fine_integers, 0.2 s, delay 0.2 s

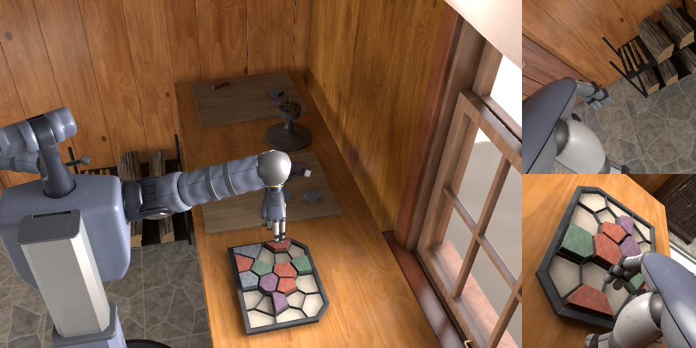R 144 -584 896, 0 0 -100, -98 18 0, 66, tips 15 6 125, 24 87 125, 6 87 125, -10 41 62, -22 40 57. L 411 84 946, 0 0 -100, -99 -15 0, 85, tips 15 3 125, 24 -97 125, 6 -97 126, -10 -40 66, -21 -39 59. Base. Camera -1027 -313 2143, 75 -14 -64, -18 -98 0
14446,-58447,89570,20157,-24090,88,6648,1546,593,12456,2382,8742,12505,650,8742,12507,-999,4113,6156,-2207,3965,5694,41098,8423,94582,-23780,20505,33,8506,1543,332,12458,2407,-9671,12542,648,-9677,12553,-986,-4006,6599,-2131,-3864,5941,0,0,0

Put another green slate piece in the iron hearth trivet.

23586,-58165,89591,12186,-28914,58,6705,1553,607,12463,2379,8767,12503,645,8765,12508,-999,4106,6437,-2107,3965,5894,41157,8355,94560,-23779,20507,52,8532,1549,322,12461,2404,-9690,12539,644,-9696,12552,-994,-3998,6551,-2058,-3875,5887,5,0,-4
